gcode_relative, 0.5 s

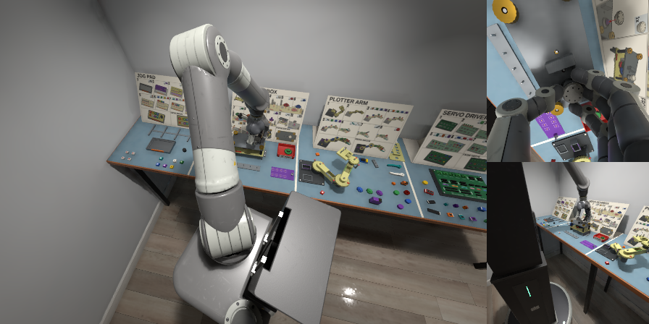R 196 -528 120, -1 -10 -99, -13 -99 10, 24, tips 0 -18 173, 30 13 175, 0 29 180, -30 13 175. Base. Head -64 56. Camera -29 94 873, 25 -50 -83, -90 -44 0

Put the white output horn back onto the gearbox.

G91 G1 X0.2 Y0.9 Z6.8 A0.0 B0.0 C0.0 S8.6
M100 (thumb) 0.0 -1.1 0.5
M100 (middle) 0.0 -0.7 -1.2
